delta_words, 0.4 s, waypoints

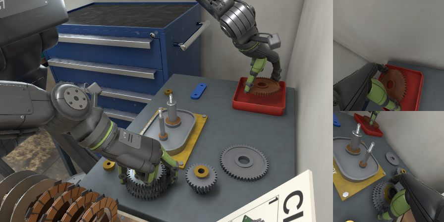R -73 389 322, 0 100 0, 100 0 3, 81, tips 15 -1 125, 23 95 126, 6 95 126, -10 43 56, -22 42 51. L 254 355 616, -1 100 0, -89 -1 -46, 92, tips 16 7 124, 24 -101 125, 6 -100 125, -10 -43 56, -22 -42 51. Base. Camera 410, -5 57 82, 100 8 0

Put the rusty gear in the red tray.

R up 3 tipaway 0 close 15t502541497i498478501m500481498r500500500l501499501 L right 1 down 25 away 4 tipaway 0 close 15t501474503i498513502m501512500r500500500l500500500 B500500500
